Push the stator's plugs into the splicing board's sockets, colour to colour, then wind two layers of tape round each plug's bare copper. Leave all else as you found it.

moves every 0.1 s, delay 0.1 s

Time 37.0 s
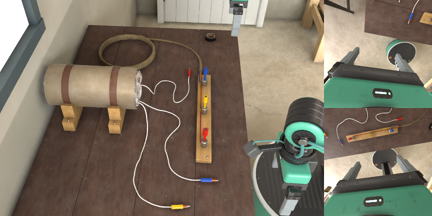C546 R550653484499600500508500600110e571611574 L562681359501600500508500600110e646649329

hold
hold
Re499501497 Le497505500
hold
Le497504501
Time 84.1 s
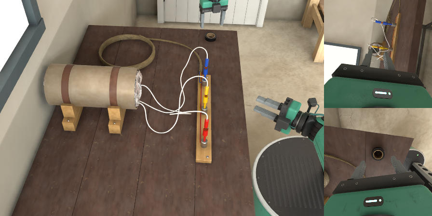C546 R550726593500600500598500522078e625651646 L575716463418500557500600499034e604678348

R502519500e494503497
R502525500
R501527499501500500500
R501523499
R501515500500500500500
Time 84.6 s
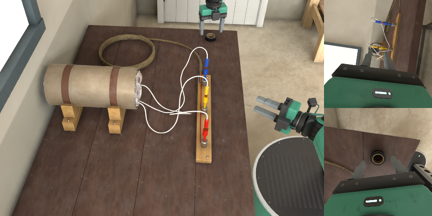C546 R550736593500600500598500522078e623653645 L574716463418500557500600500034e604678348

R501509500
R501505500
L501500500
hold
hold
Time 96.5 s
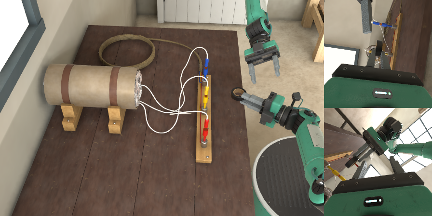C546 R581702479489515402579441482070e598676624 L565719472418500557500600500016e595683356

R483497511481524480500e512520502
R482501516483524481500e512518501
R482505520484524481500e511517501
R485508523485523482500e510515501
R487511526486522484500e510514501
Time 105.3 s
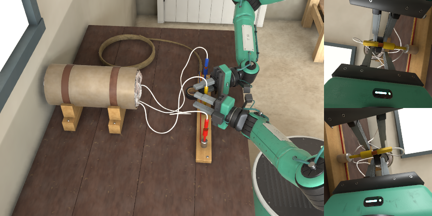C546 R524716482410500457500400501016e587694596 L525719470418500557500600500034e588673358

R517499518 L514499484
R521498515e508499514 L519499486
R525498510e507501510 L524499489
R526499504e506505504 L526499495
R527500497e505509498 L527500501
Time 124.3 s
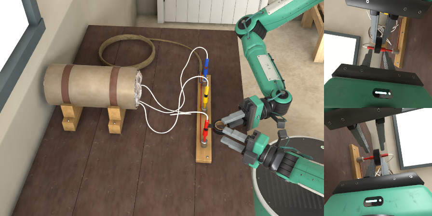C546 R543716441409500458500400500016e585708556 L544720432418500557499600500034e619661336

R494499520 L491499486
R489499521 L486499486
R483499518e495491516 L481499489
R478499514e493489512 L476499493
R475499508e494491505 L474498498
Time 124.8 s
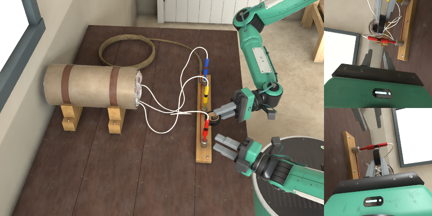C546 R535716451410500457500400500016e583704567 L534720425418499557499600500034e620659336

R474500502e494493499 L475498504
R476499495e494494491 L478499511e479504509
R479499488e495495485 L481499515
R484499485e496496481 L486498517
R490499484 L492498517
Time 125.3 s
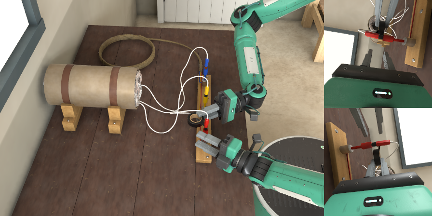C546 R522717447409500457500400500016e580701562 L522720431418500557499600500034e610661340

R494498486 L497499515
R497498490 L500499512
R499499494 L501498508
hold
L501499501
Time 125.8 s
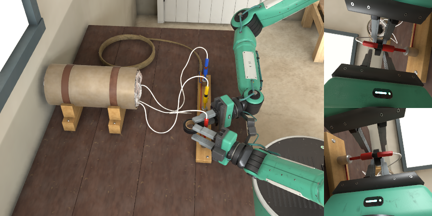C546 R520716442409500457500400500016e580701557 L521719436418500557499600500034e607663342

R501499501
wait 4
R500500501
hold
hold
hold
L501499501500500500466
hold
hold
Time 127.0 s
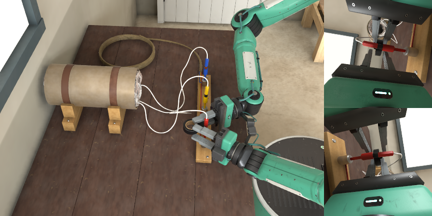C546 R520717442409500457500400500016e580701557 L521719436418500557500600500034e607663342

hold
hold
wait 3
R501498501500500500518
hold
hold
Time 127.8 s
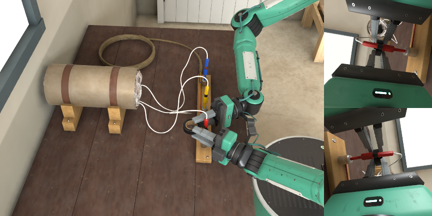C546 R520717442409500457500400500031e580701557 L521720436418500557500600500016e607663342

hold
R501499502 L500499499
R501499505 L500498495
R503499509 L502498491
R507499513 L504499486
R512499515 L508499483
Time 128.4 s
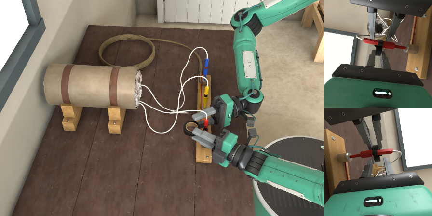C546 R521717445409500458500400500034e580701560 L522719432418500557500600500016e610662340

R516499516e502501515 L514499482
R521499513e502502513 L519499484
R525499510e504505510 L523499488
R526499508e506507507 L526500494
R524498508e506506506 L527499500
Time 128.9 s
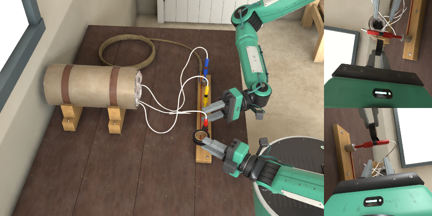C546 R530717451410500457500400500034e582703566 L529719424418500557500600500016e618659336

R522499506e505505504 L526499507
R522499502e504506500 L523500513
R520499499e504506497 L518500517
R516499497e503505496 L513499519
R511499497 L509499517
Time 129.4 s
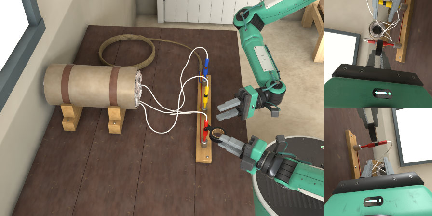C546 R542717453409500458500400500034e585706568 L542720428418500557500600500016e621659335

R508499498 L505499512
R505499499 L502499508
hold
R501499501
hold
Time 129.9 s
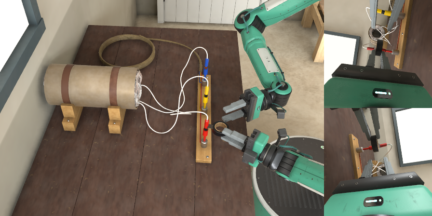C546 R546717451409500458500400500034e586707567 L544720434418500557500600500016e619661336

hold
L502499501
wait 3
R504499510 L505499507
R508499520 L509499514
R515499532e505498529 L515498526e486508507
R519498543e508496539 L520498537e479513511
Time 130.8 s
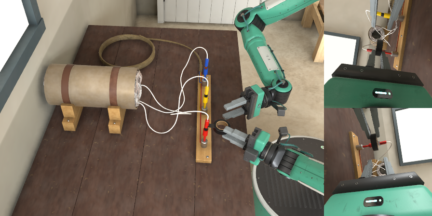C546 R548717457409500458500400500034e587707575 L546720438418499557499600500016e616663338

R520497550e512495546 L522498543e475520515
R520497552e515493549 L522499546500500499500e472524519
R520497553e517490550 L521498547e470527524
R520497554e520487551 L521497548e470529528
R518498554e524484552 L520497548e470532532
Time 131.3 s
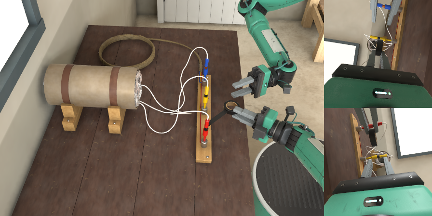C546 R559716485410500457500400500034e596702602 L558719461418500557500600500016e600677350

R516498554e527481552 L518497549e471533537
R512498553e529477549 L512498549e471532541
R507498551e530473547 L507499550e472530546
R505499551e532470545 L505500551e475529548
R505499550499500500500e535469541 L504499550e479526549
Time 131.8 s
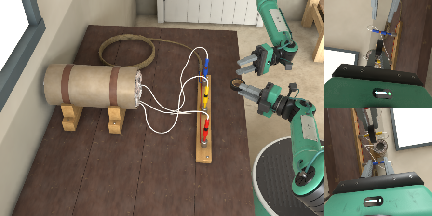C546 R565715511410500457500400500034e609692624 L565718486418500557500600500016e588692368

R504498548e536469537 L505499547e482523548
R504499543e535472530 L505498543e486519544
R503499532e527479520 L503498531e491513533
R502499519 L502499518
R501499508 L502500507
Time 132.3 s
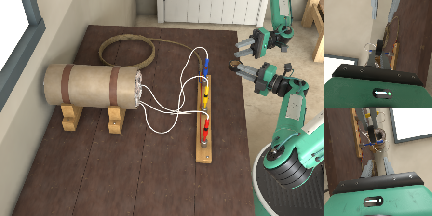C546 R568715536410500457500400501034e630676643 L567718511418500557500600500016e579704394

L501499501
hold
hold
hold
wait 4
R501500498 L500500498
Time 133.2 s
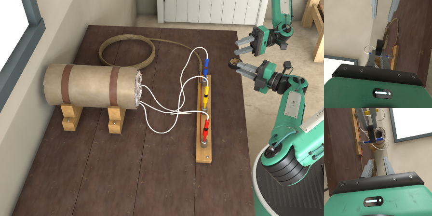C546 R568715537410500457500400501034e630675644 L567718512418500557500600500016e579705395

R501500497
L501499498
hold
hold
R495499500 L492499501
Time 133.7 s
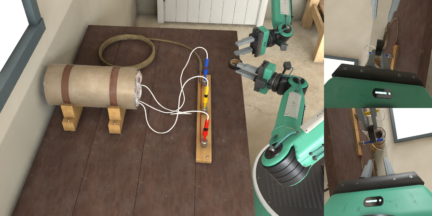C546 R568715537410500457500400501034e630676643 L567718512418500557500600500016e579704394

R488500501 L482499502
R479502502 L472498503e491487500
R474502503 L467498504e489484500
R477501502 L470498502e491487499
R486501501 L478498498
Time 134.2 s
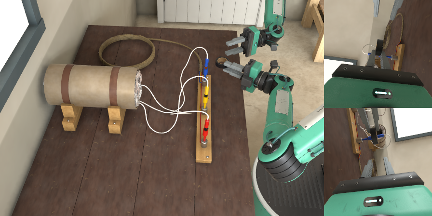C546 R556716538410500457500400501034e626675642 L552718514418500557500600500016e575698394

R494500500 L485498496
L490498495
L493499496
L496500497
L498500498
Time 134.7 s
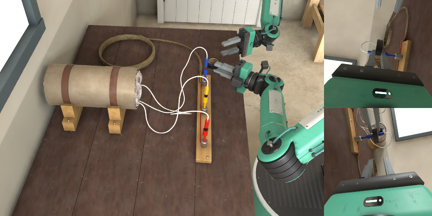C546 R555716538410500457500400500034e626675642 L546717513418500557500600500016e575696392

hold
hold
hold
hold
R496499501 L505499498
R491500503 L510500497
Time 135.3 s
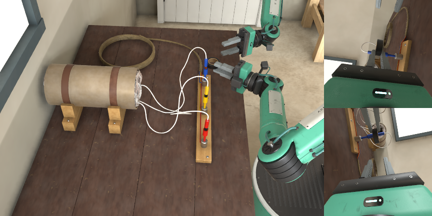C546 R555716539410500457500400501034e626675642 L546717512418500558500600500016e575696391

R485500503 L514501494
R479499501e488497496 L513502488e505499491
R474499497e483497492 L506502481e505493484
R471499494e481500490 L498502476e506490478
R470499489e478503487 L491501476
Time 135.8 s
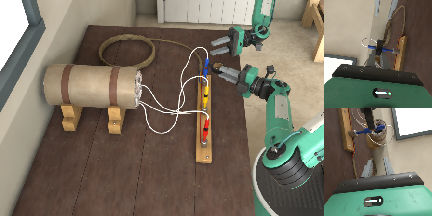C546 R543717539410500457500400501034e622673640 L550719506418500557500600500016e577696387

R472499484 L484499478
R476499480 L479499483
R481499478 L475499490
R486499477 L473498498
R491499477e479506482 L474499504e490492507
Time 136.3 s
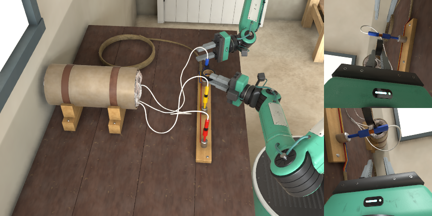C546 R529717530410500457500400501034e610676632 L539719498418500557500600500016e579690378

R496499477e481505483 L478499512
R499499478e485506484 L482499517
R501499482e489506487 L488499519
R502499486e491505489 L493498519
R502499491 L497499514
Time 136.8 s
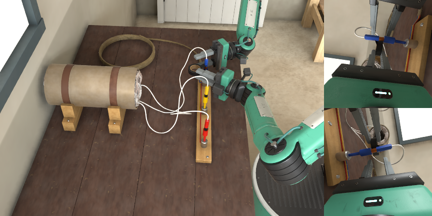C546 R527717518410500457500400501034e600680623 L529719507418500557500600500016e573689387

R501499495 L500499509
R501499497 L501499504
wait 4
L500499500
R501499500
L500499501
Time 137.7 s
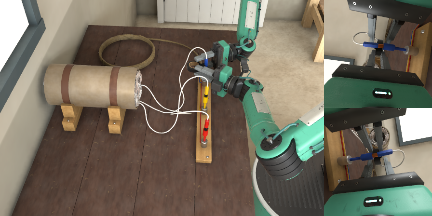C546 R527717516410500457500400500034e599680622 L528719510418500557500600500016e572690389

R501499500
hold
hold
R501499500500501500466
hold
hold
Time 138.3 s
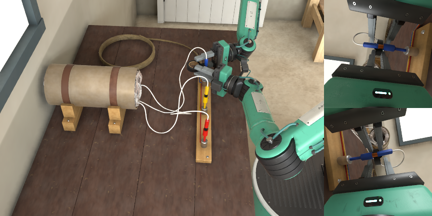C546 R527717517409500458500400500034e599681622 L528719510418500557500600500016e572690390

hold
hold
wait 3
L501499499500500500518
hold
hold
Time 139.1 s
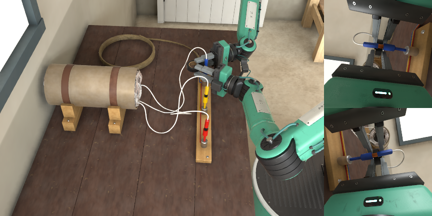C546 R527717516409500458500400501016e599681622 L528719510418500557500600500034e572690390

hold
R501499501 L501500499
R501499505 L502500497
R503499510 L504499492
R506498514 L505499487
R511498516 L509499484
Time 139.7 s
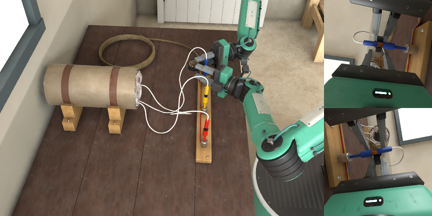C546 R528717519409500458500400500016e601680624 L529719508418500557500600500034e572690388

R516499517 L514499483
R521499514e514495513 L519500485e508499487
R525500509e512497510 L524500489e507501490
R526499503e510501507 L526499494e506505494
R527500496e506505502 L527499500e505508500
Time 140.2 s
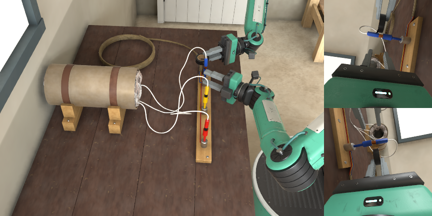C546 R539716526409500458500400500016e610678632 L538719500418500557500600500034e578690380

R524499490 L525499506e502510506
R520499484 L522500511e500511511
R516500481 L518500514e498511515
R511499480 L513499515
R507499482501499500500 L508500514
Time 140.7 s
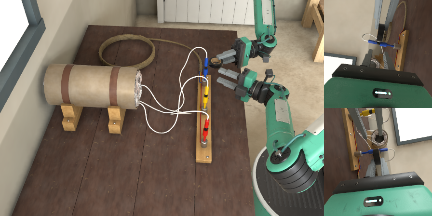C546 R549716519409500458500400501016e608684628 L550719504418500557500600500034e578696385

R503499487 L504499510
R501499493 L502499505
R501499497 L501499502
hold
hold
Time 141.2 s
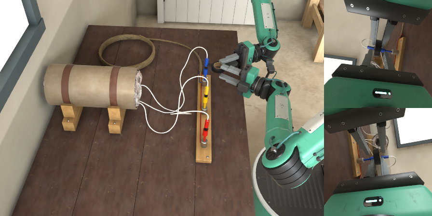C546 R550716514409500458500400500016e606686625 L551719508418500557500600500034e577697388

hold
L501499499500500500466
hold
hold
hold
hold
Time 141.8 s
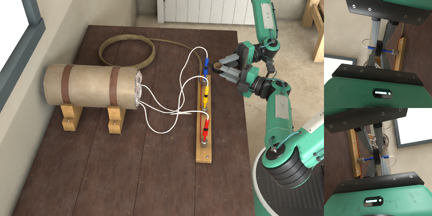C546 R550717515409501458500400499016e606686625 L551719508418500557500600500016e577697388

hold
R502498499499500501518
hold
R501499500500500500500
hold
R501499501 L502499498
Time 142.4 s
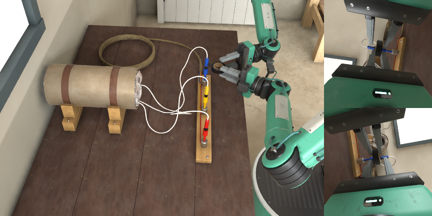C546 R550716514409500458500400500034e606686625 L551719508418500557500600500016e577697388

R501499504 L501499495
R500499508 L499499490
R498500513 L496499485
R493499516 L491499482e502488484
R488499517 L485499482e501486484
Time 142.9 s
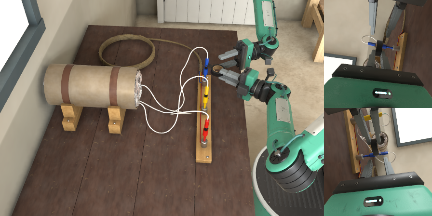C546 R548716520409500458500400500034e609683629 L549719502418500557500600500016e579694382

R483499515e501488506 L480499485e500487487
R478500511e497490502 L477499489e499488492
R475499505e494493498 L475499496e496491499
R474499500e490497494 L475499503e493494505
R476500494e486499490 L477499510e490497512
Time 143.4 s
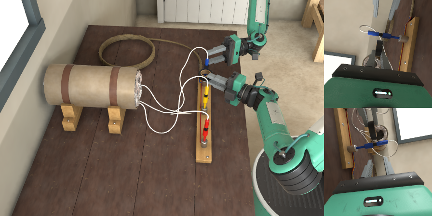C546 R536716525409500458500400500034e608679630 L536719499418500558500600500016e577689379

R479500489 L481499515
R484499486 L486499518
R490498485 L492498518
R495499486 L496499515
R498499490 L499499511
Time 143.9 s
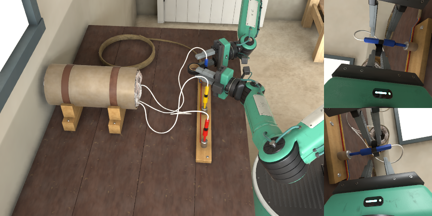C546 R527717518409500458500400500034e601680624 L529719508418500557500600500016e573690388

R500499493 L500499507
L501499503
hold
hold
R501499500500500500466
hold
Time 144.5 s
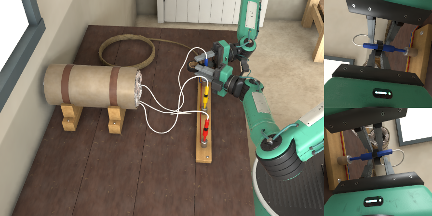C546 R527716516409500458500400500034e600681623 L529719510418500557500600500016e572690390

hold
hold
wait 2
L501499500500500500518
hold
hold
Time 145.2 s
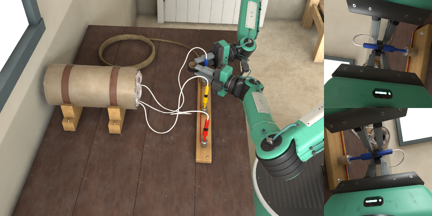C546 R527716516409500458500400500016e600681623 L529719510418500557500600500031e572690390

hold
R500499501 L500499498
R501499505 L501499495
R503499510e504496506 L502499491e501496494
R506499514e508494509 L505499487e503495490
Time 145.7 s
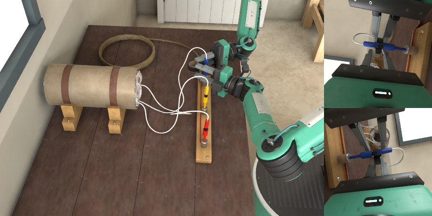C546 R528717519409500458500400500016e601680624 L529719508418500557500600500034e572690388

R511499516e512495512 L508499484e506497486
R516500517e515496514 L514500482e508499484
R521499514e515498513 L519500484e509501486
R525499509e514500510 L524499489e508502490
R527499503e511503506 L526499494
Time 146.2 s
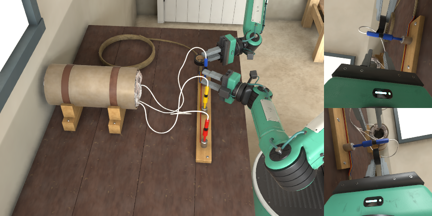C546 R537716526409500458500400500016e609678631 L537719500418500557500600500034e577689380

R527500496e506506501 L527500500
R524499489e500509496 L526500506
R520499484e495511491 L523499511
R516500481e492512488 L518499514
R511499480e490511487 L512500515
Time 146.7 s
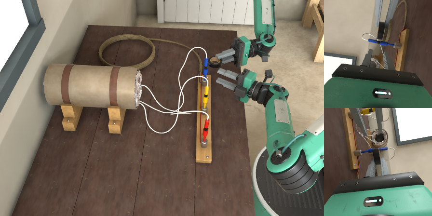C546 R549717520409500458500400500016e609683629 L550719503418500557500600500034e578694384

R506499483e490509487 L508500514
R503499488 L504499510
R502499493 L502499505
L501499502
R501499499
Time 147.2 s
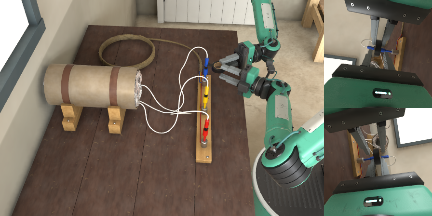C546 R550717515409500458500400500016e606686625 L552719508418500557500600500034e577697388

hold
hold
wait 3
L501499499499500501466
hold
L501499500500500500500
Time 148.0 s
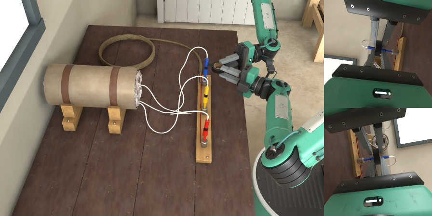C546 R550717515409500458500400500016e606686625 L552719508418500557499600499017e577697388

hold
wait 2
R502498499499500501540
R502498499499500500540
R501499500500500500540
R500499500500500500530
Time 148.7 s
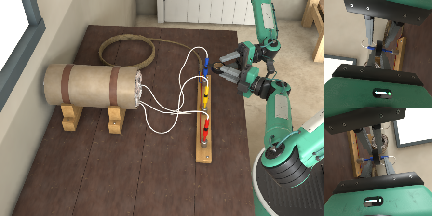C546 R550716514409500458500400500048e606686625 L551719508418500557500600500016e577697388

hold
hold
R505500501 L503499496
R511500504 L505499491
R518499504502500498500 L509499481
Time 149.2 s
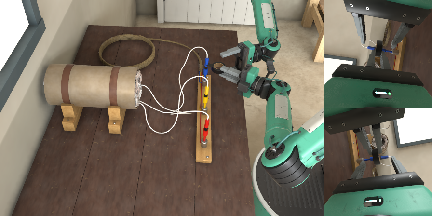C546 R550716515409500458500400500078e606686625 L552719508418500557500600500016e577697388

R523498500505499493500e502493505 L513499469
R519497492507499489500e492490499 L515499461
R509496484508499486500e480489490 L514499456e521484461
R502496478509498484500 L513498455e523482460
R500496477510498484500 L512498455e526480460
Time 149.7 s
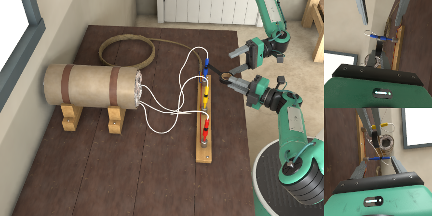C546 R559716512411518457484402491078e604683625 L558719491418500557500600499016e585692372

R501496478510498484500 L512498456e528478462
R502496478509499484500 L512497458e530478465
R503496478509499484500 L511498465e526481473
R503496479510498483500 L507499477
R502496480510498483500 L503499488
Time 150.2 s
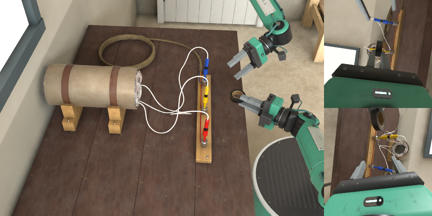C546 R559714500423551461456414473078e586672612 L563718468418500557500600500016e600680351

R502496481509499484500 L501499496
R503495480509499484500
R504495480510498483500
R504494480510498483500
R504494481509498484500
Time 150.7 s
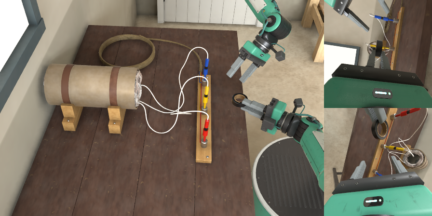C546 R560711487448581472432441456078e571657591 L564718464418500557500600500016e603678349

R504494481509499484500
R504494481509499484500
R505493481509498483500
R504493481509498484500
R504493482509499485500
